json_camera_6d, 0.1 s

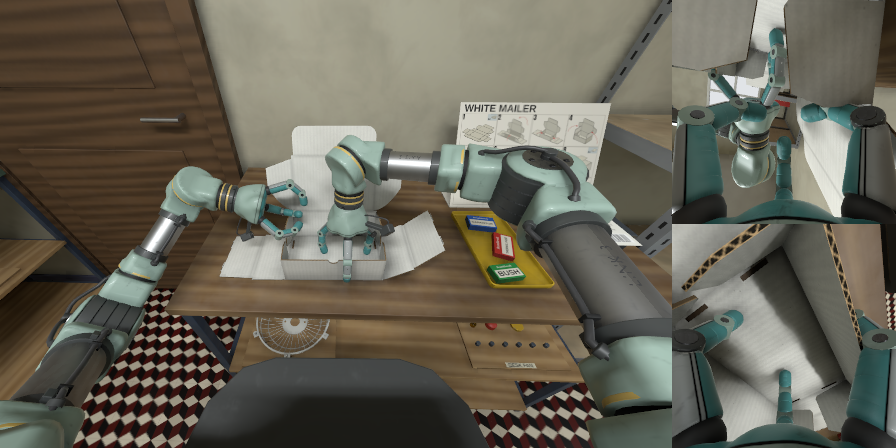R 25 80 589, -1 83 56, -88 26 -40, 104, tips 0 -58 146, 54 30 146, -51 32 146. L -75 -22 572, 94 21 26, -26 0 96, 42, tips 0 29 132, 25 -15 133, -25 -15 133. Base. Head 1 42. Camera 473, 0 -75 -66
{"right": {"position": [0.025, 0.080, 0.589], "rotation": [0.478, 0.499, -0.722, -0.878, 0.264, -0.399], "gripper": 0.104, "thumb": [0.000, -0.058, 0.146], "index": [0.054, 0.030, 0.146], "middle": [-0.051, 0.032, 0.146]}, "left": {"position": [-0.075, -0.022, 0.572], "rotation": [-0.201, 0.978, -0.051, -0.262, -0.003, 0.965], "gripper": 0.042, "thumb": [0.000, 0.029, 0.132], "index": [0.025, -0.015, 0.133], "middle": [-0.025, -0.015, 0.133]}, "base": [0.000, 0.000, 0.000], "head": [0.011, 0.726]}

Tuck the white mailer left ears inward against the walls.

{"right": {"position": [0.026, 0.091, 0.598], "rotation": [0.479, 0.480, -0.735, -0.878, 0.254, -0.406], "gripper": 0.104, "thumb": [0.000, -0.060, 0.146], "index": [0.051, 0.030, 0.146], "middle": [-0.053, 0.031, 0.147]}, "left": {"position": [-0.078, -0.005, 0.567], "rotation": [-0.233, 0.972, 0.043, -0.199, -0.091, 0.976], "gripper": 0.043, "thumb": [0.000, 0.030, 0.133], "index": [0.025, -0.015, 0.132], "middle": [-0.026, -0.015, 0.133]}, "base": [0.000, 0.000, 0.000], "head": [0.011, 0.726]}
